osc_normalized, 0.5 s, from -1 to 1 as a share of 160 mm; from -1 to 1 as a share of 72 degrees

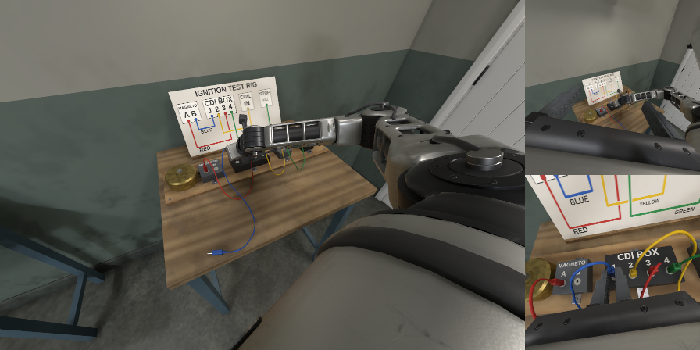R 557 -314 93, 69 -12 -71, -18 -98 0, 11. L 279 92 546, 60 -78 -18, -80 -58 -17, 110. Base. Head -40 45. Camera 102 -52 500, 54 -46 -71, -65 -76 0

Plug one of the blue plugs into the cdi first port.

[-0.002, 0.003, -0.073, 0.000, 0.000, 0.000, 1.00, 0.000, 0.000, 0.000, 0.000, 0.000, 0.000, -1.00, 0.000, 0.000, 0.000, 0.000, 0.000]
